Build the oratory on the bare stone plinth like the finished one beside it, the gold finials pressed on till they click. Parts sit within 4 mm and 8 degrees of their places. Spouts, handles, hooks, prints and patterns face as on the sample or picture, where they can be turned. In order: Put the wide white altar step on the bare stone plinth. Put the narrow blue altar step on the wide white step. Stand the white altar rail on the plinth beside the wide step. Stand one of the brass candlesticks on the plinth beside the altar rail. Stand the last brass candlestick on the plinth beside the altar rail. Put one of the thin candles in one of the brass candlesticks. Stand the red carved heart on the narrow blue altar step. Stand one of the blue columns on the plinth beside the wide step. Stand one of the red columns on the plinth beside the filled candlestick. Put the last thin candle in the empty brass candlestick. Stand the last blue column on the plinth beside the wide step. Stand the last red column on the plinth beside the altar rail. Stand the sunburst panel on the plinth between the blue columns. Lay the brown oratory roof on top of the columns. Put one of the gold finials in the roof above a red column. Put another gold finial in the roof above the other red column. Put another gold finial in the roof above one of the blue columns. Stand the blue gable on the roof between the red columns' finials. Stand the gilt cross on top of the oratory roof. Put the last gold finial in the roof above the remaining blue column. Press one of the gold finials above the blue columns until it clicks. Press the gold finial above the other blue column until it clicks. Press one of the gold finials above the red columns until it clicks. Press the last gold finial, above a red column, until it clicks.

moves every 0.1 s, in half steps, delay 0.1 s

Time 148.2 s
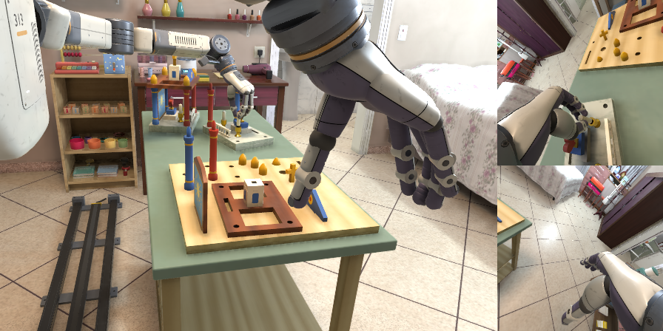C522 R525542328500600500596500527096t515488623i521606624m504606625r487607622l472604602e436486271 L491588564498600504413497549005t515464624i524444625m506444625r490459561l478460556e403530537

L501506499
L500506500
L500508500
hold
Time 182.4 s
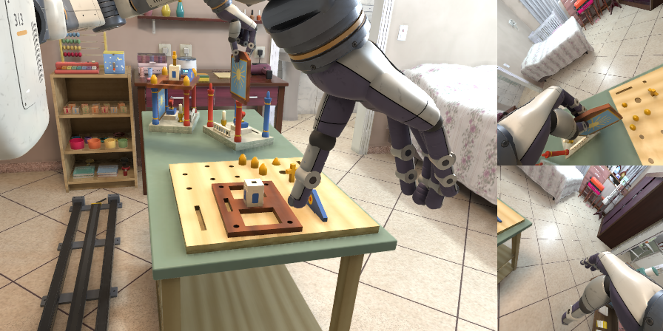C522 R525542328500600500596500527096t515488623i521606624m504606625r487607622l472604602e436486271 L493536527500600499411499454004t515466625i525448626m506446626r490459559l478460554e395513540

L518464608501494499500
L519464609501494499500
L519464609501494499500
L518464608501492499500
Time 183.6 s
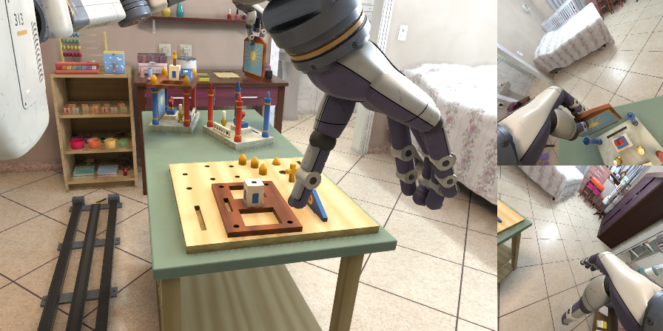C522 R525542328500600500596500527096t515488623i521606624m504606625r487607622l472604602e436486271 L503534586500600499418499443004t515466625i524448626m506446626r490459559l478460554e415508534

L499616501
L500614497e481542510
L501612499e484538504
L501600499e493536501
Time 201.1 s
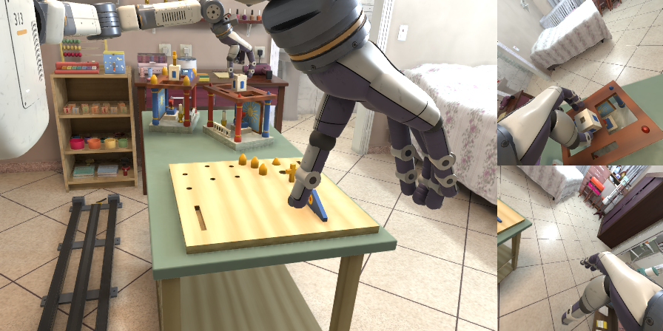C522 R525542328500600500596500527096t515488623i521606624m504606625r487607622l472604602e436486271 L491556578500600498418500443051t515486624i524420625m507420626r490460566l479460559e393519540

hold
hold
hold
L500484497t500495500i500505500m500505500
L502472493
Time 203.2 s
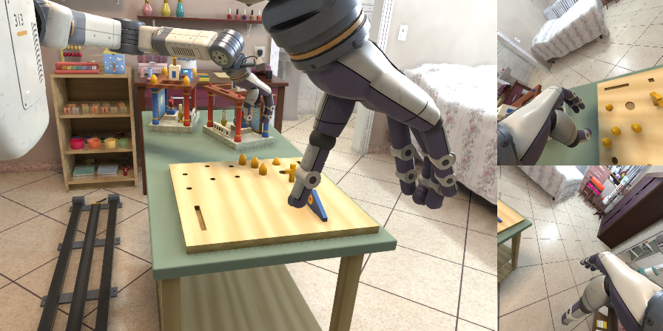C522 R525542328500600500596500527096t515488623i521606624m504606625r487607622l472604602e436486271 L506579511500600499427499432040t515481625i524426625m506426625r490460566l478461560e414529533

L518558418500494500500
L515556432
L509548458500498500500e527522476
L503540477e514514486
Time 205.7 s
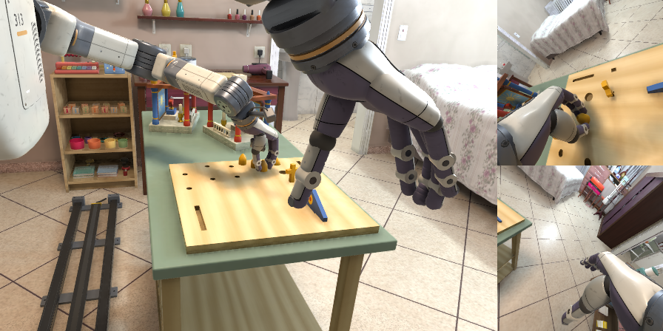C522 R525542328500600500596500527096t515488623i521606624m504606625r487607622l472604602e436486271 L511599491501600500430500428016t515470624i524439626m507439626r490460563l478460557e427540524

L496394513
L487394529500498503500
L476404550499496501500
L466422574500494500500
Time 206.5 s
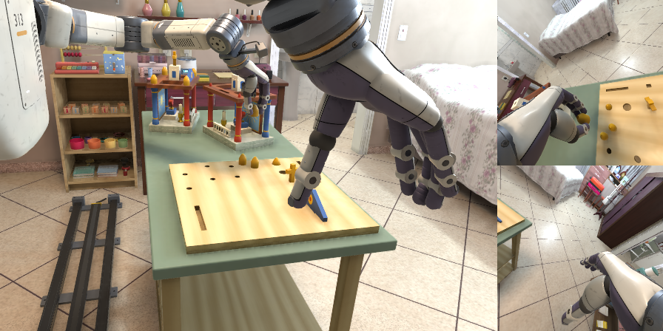C522 R525542328500600500596500527096t515488623i521606624m504606625r487607622l472604602e436486271 L501567512500600500435500424016t515470624i524439626m507439626r490459562l478460556e409524536

L450476604501492501500
L451476605501492501500
L453474607500492500500
L453474607500492500500
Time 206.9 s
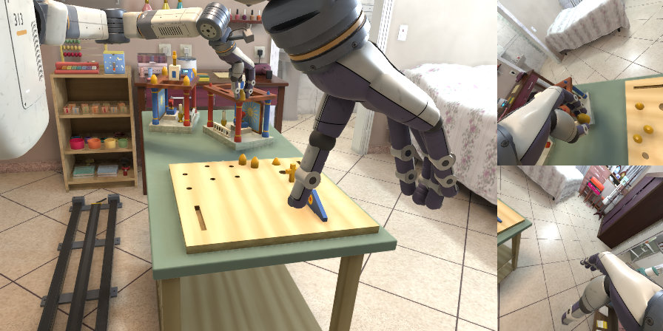C522 R525542328500600500596500527096t515488623i521606624m504606625r487607622l472604602e436486271 L491562533500600500439500421016t515470624i524439626m507439626r490459562l478460556e395522540

L451474605500492500500
L451476602500492500500
L453476604500492500500
L451476605501492499500
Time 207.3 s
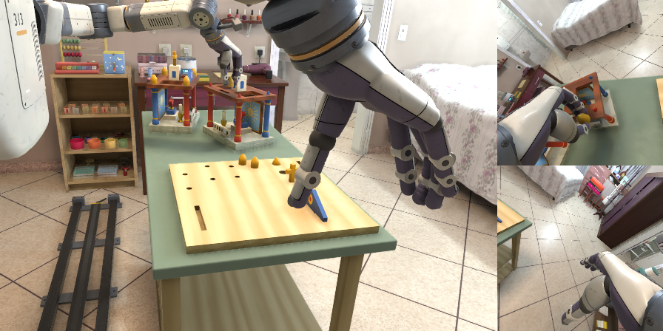C522 R525542328500600500596500527096t515488623i521606624m504606625r487607622l472604602e436486271 L483557552500600500442500418016t515470624i524439626m507439626r490459562l478460556e386520541

L451476605501492499500
L450480607500492500500
L451490605500492500500
L457508594500492500500
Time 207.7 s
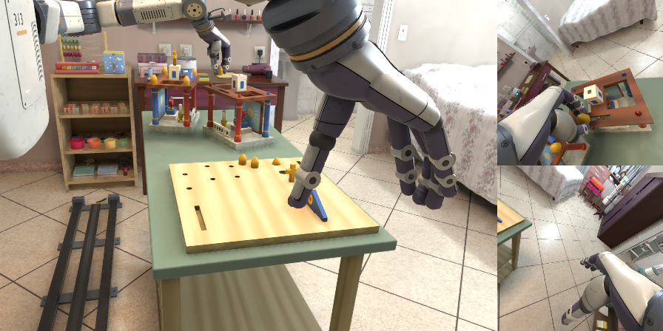C522 R525542328500600500596500527096t515488623i521606624m504606625r487607622l472604602e436486271 L473553573500600500447500415016t515470624i524439626m507439626r490459562l478460556e378518541

L468534573503494500500
L479548545503496500500
L490548521
L497534506
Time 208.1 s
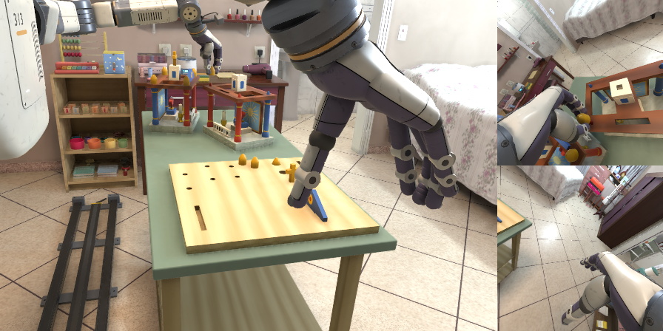C522 R525542329500600500596500527096t515488623i521606624m504606625r487607622l472604602e436486271 L465559589500600500451500413016t515470624i524439626m507439626r490459562l478460556e374518540

L500516500500500500500
hold
hold
L503502497504500504500
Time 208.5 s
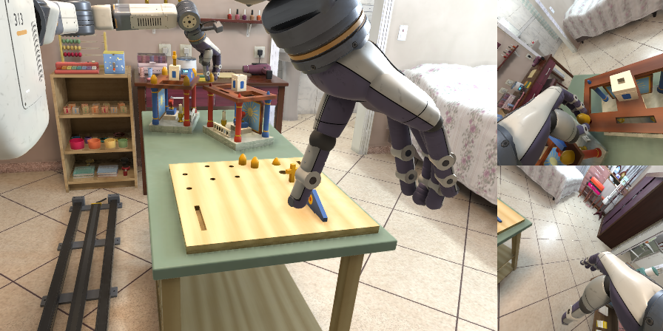C522 R525542328500600500596500527096t515488623i521606624m504606625r487607622l472604602e436486271 L465562589500600500451500413016t515470624i524439626m507439626r490459562l478460556e374518540

L503504497507500507500
L503504494507500507500
L500504497506500506500
L500504497
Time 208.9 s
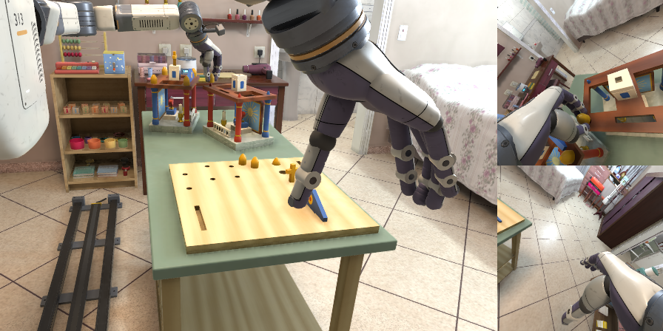C522 R525542328500600500596500527096t515488623i521606624m504606625r487607622l472604602e436486271 L466563588496600505451502413016t515470624i524439626m507439626r490459562l478460556e375519540

L500506500
L500506500
L500508500
L500508500
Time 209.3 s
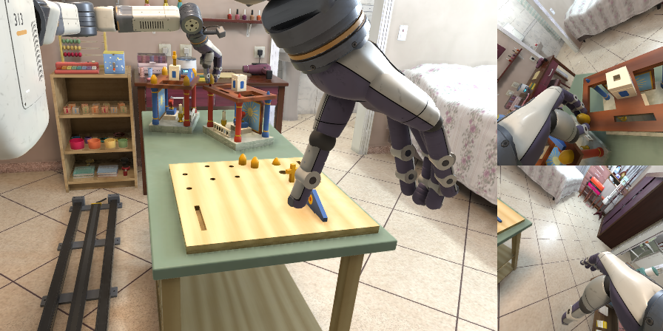C522 R525542328500600500596500527096t515488623i521606624m504606625r487607622l472604602e436486271 L466564588495600505451502413016t515470624i524439626m507439626r490459562l478460556e376519540

L500508500
L500510500
L500510500
Le499496501
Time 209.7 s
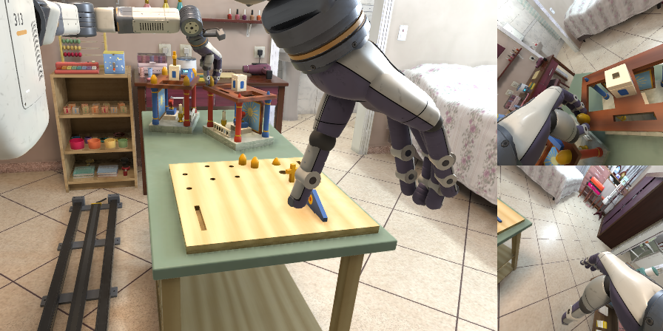C522 R525542328500600500596500527096t515488623i521606624m504606625r487607622l472604602e436486271 L465566588495600505451502413016t515470624i524439626m507439626r490459562l478460556e376519540

hold
Lt499495499m499505498l501500499
hold
L500502500
Lt500498499m500502499
Lt501500500i500499500m501500500l500500501
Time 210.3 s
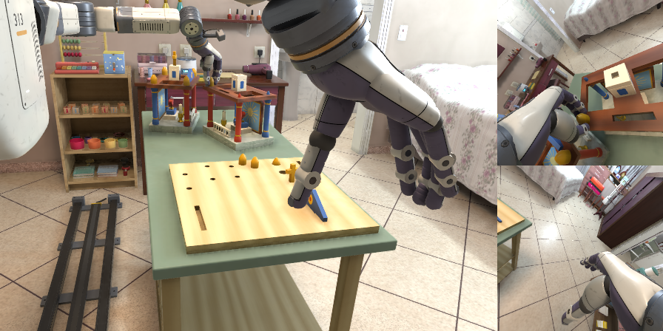C522 R525542328500600500596500527096t515488623i521606624m504606625r487607622l472604602e436486271 L466566588495600505451502413016t515471624i524439626m506440626r490459562l479461556e375519540

Lt500502500i500497500m501497500
Lt500504500i500495500m500495500
Lt500510500i500489500m500487500r500500501l500500501
Li500489500m500487500r500500502l500500502
Lt500505500m500492500r500501503
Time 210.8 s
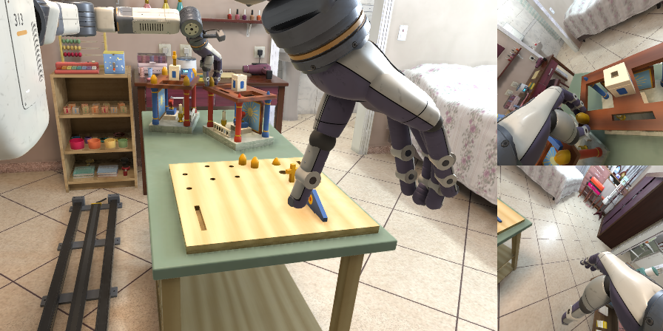C522 R525542328500600500596500527096t515488623i521606624m504606625r487607622l472604602e436486271 L466566588495600505451502413032t515478625i524431626m507431626r490459562l478461557e375519540

Lr500501503l500500502
hold
Lm500500499
Lr500500501l501500501
L500498500
L500490500
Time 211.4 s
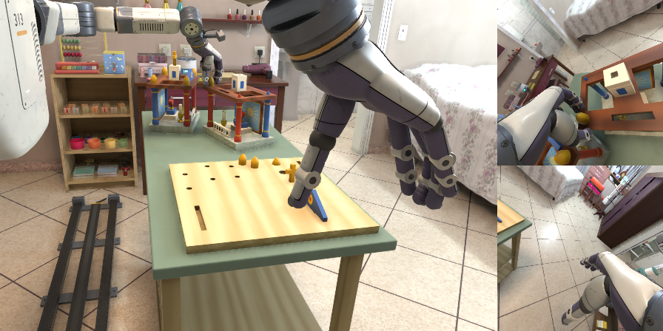C522 R525542328500600500596500527096t515488623i521606624m504606625r487607622l472604602e436486271 L466566588495600505451502413040t515480624i524426626m507426625r490460566l478461559e375519540

L500474500
L504454493
L509436478
L519438451499500499500
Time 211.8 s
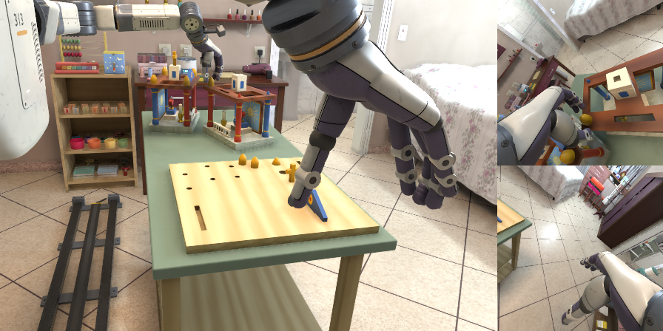C522 R525542329500600500596500527096t515488623i521606624m504606625r487607622l472604602e436486271 L466561588495600505451502413040t515480624i524425626m507426625r490460566l479461560e376518540

L531458420
L540486397499500499500
L542506390497500500500e527502502
L542518390497500500500e534502501
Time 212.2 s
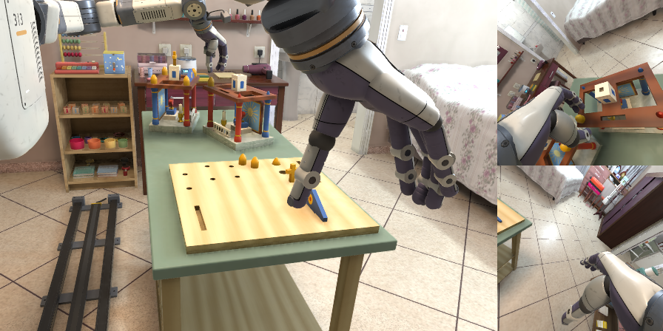C522 R525542328500600500596500527096t515488623i521606624m504606625r487607622l472604602e436486271 L472553571497600505451502413040t515480624i524425626m507425625r490460566l479461560e380518541

L543524392496500499500e541506499
L542526390e545512498
L540526392e552510497
L542526393497500497500
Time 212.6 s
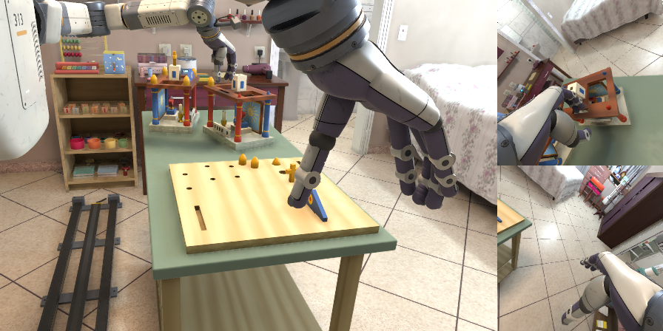C522 R525542328500600500596500527096t515488623i521606624m504606625r487607622l472604602e436486271 L481557549497600503451501413040t515480624i524425626m507425625r490460566l479461560e389520540

L542524393
L542528393
L542532393497500500500
L539542399496500499500
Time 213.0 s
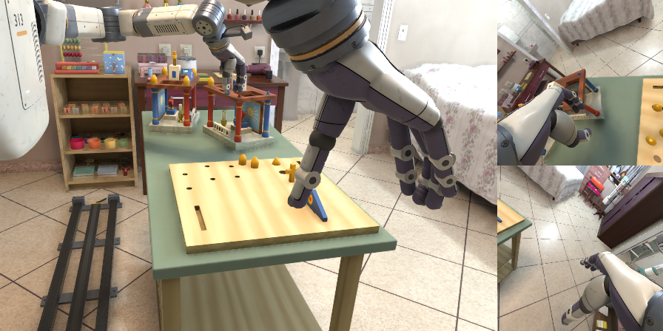C522 R525542328500600500596500527096t515488623i521606624m504606625r487607622l472604602e436486271 L488562530499600502451501413040t515480624i524425626m507425625r490460566l479461560e399522539

L536558404e568524476
L530574421499500499500
L522592442
L512600466
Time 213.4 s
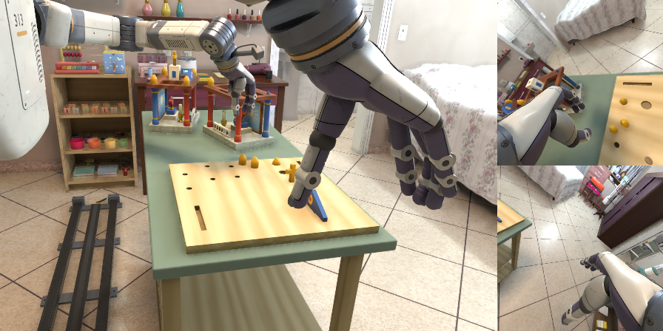C522 R525542328500600500596500527096t515488623i521606624m504606625r487607622l472604602e436486271 L495573511500600500451500413040t515480624i524425626m507425625r490460566l479461560e412527534

L505594485
L500578497
L500558500
L500536500
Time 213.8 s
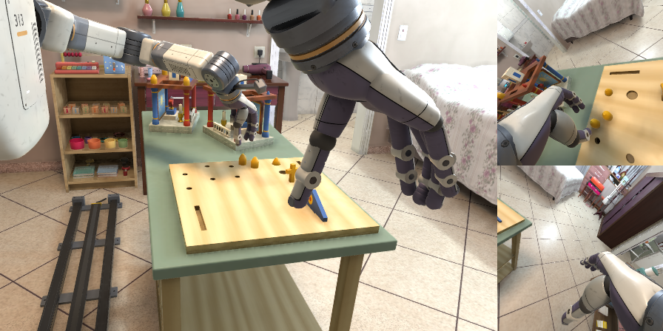C522 R525542329500600500596500527096t515488623i521606624m504606625r487607622l472604602e436486271 L497593507500600500451500413040t515480624i524425626m507425625r490460566l479461560e415537531

L500516500
hold
hold
hold
L500500500
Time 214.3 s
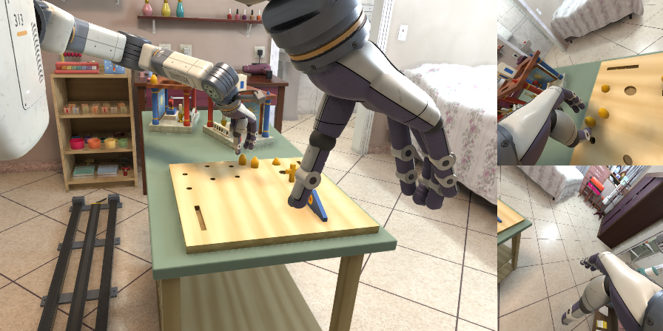C522 R525542328500600500596500527096t515488623i521606624m504606625r487607622l472604602e436486271 L497596507500600500451500413040t515480624i524425626m507425625r490460566l479461560e415538531

L500502500t500495500i500506500m500504500
L500512500
L499524501t500495500i500506500m500504500
L499534501t500496500i500506500m500504500e500506497
L500536500t500496500i500506500m500504500
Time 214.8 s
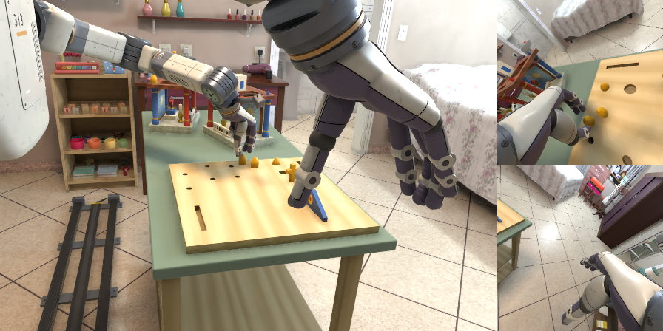C522 R525542328500600500596500527096t515488623i521606624m504606625r487607622l472604602e436486271 L497599507500600500451500413030t515475624i524432626m507430625r490460566l479461560e415539531

L500530500t500496500i500506500m500504500
L500522500t500495500i500506500m500504501
L500510500t500495500i500506500m500504501
Lt500495500i500507500m500505500
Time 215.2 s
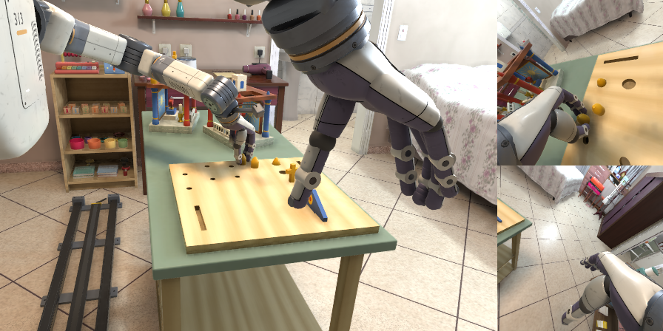C522 R525542328500600500596500527096t515488623i521606624m504606625r487607622l472604602e436486271 L497605507500600500451500413018t515470625i524440626m507435626r490460566l479461560e415540530

Lt500501499i500501499m500506499
Lt500497499i500503499m500502499
Lt500494499r500500498l500500498
L500494500r500500497
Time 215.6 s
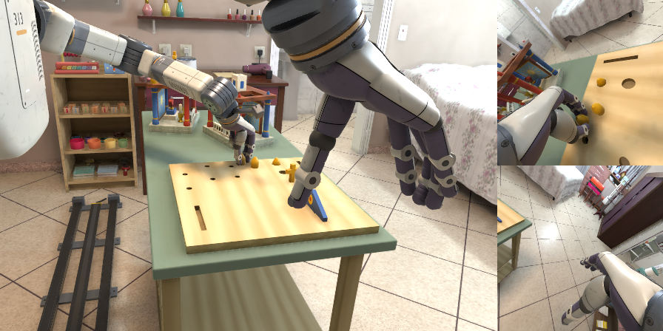C522 R525542328500600500596500527096t515488623i521606624m504606625r487607622l472604602e436486271 L497605507500600500451500413016t515471624i524442626m507438626r490460566l479461560e415541530

L500482500i499502499l500500497
L501462501t501496499i499503499m500502499r500500497
L500442500
L500422506
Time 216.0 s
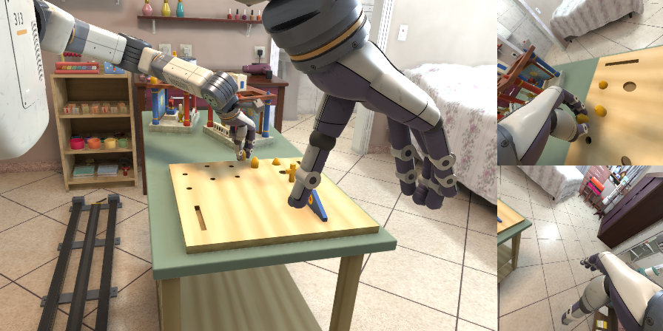C522 R525542328500600500596500527096t515488623i521606624m504606625r487607622l472604602e436486271 L497598507500600500451500413015t515469625i524442626m507437625r490460562l479461557e415538531

L498408516e494458514
L497400531
L495406547
L493414565
